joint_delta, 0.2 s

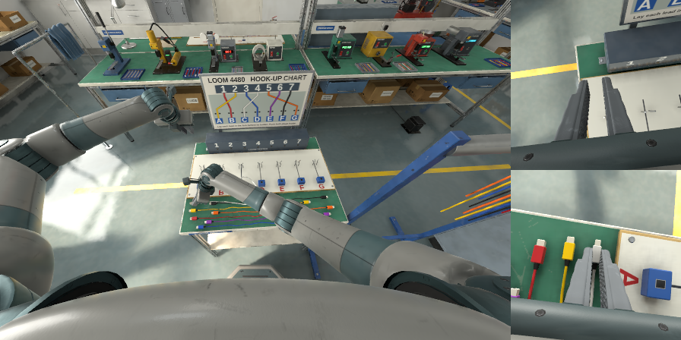R joints 34 -12 -62 65 42 -68 -38, 484 297 820, -5 50 -87, 100 9 0, 11. L joints 68 49 -74 102 50 -75 58, 725 308 1061, 50 3 -87, 7 -100 0, 19. Torso joints 879. Base. Head 0 54. Camera 129 3 1593, 58 0 -82, 0 -100 0

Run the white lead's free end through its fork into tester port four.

R501502500511499491507489 B500500500 E500500
